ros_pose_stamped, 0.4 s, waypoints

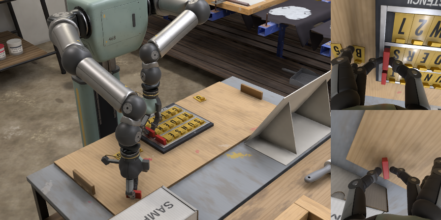R 667 -390 41, -4 3 -100, -63 77 5, 18, tips 0 -19 145, 23 102 129, 0 16 147, -23 98 133. L 447 -132 57, 0 -9 -100, -1 100 -9, 7, tips 0 14 144, 23 -78 145, 0 -11 146, -23 -78 145. Base. Camera 1558 -1018 987, -65 57 -51, 67 74 -3
right_pose: {position: {x: 0.6671, y: -0.3895, z: 0.0413}, orientation: {x: 0.336, y: -0.942, z: -0.023, w: 0.013}}
right_gripper: {position: 0.0180}
right_thumb: {thumb_x: 0.0000, thumb_y: -0.0192, thumb_z: 0.1450}
right_index: {index_x: 0.0230, index_y: 0.1021, index_z: 0.1294}
right_middle: {middle_x: 0.0000, middle_y: 0.0165, middle_z: 0.1470}
right_ring: {ring_x: -0.0230, ring_y: 0.0979, ring_z: 0.1333}
left_pose: {position: {x: 0.4471, y: -0.1323, z: 0.0568}, orientation: {x: 0.003, y: -0.999, z: 0.044, w: 0.000}}
left_gripper: {position: 0.0075}
left_thumb: {thumb_x: 0.0000, thumb_y: 0.0138, thumb_z: 0.1442}
left_index: {index_x: 0.0230, index_y: -0.0776, index_z: 0.1453}
left_middle: {middle_x: 0.0000, middle_y: -0.0114, middle_z: 0.1459}
left_ring: {ring_x: -0.0230, ring_y: -0.0780, ring_z: 0.1447}
base: {forward: 0.0000, left: 0.0000, turn_left: 0.000}

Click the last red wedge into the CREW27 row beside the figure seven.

right_pose: {position: {x: 0.6666, y: -0.3901, z: 0.0379}, orientation: {x: 0.336, y: -0.942, z: -0.024, w: 0.014}}
right_gripper: {position: 0.0000}
right_thumb: {thumb_x: 0.0000, thumb_y: -0.0156, thumb_z: 0.1450}
right_index: {index_x: 0.0230, index_y: 0.1018, index_z: 0.1300}
right_middle: {middle_x: 0.0000, middle_y: 0.0103, middle_z: 0.1462}
right_ring: {ring_x: -0.0230, ring_y: 0.1025, ring_z: 0.1286}
left_pose: {position: {x: 0.4463, y: -0.1329, z: 0.0475}, orientation: {x: 0.003, y: -0.999, z: 0.044, w: 0.000}}
left_gripper: {position: 0.0000}
left_thumb: {thumb_x: 0.0000, thumb_y: -0.0058, thumb_z: 0.1345}
left_index: {index_x: 0.0230, index_y: -0.0776, index_z: 0.1454}
left_middle: {middle_x: 0.0000, middle_y: 0.0186, middle_z: 0.1290}
left_ring: {ring_x: -0.0230, ring_y: -0.0782, ring_z: 0.1446}
base: {forward: -0.0001, left: 0.0000, turn_left: 0.000}
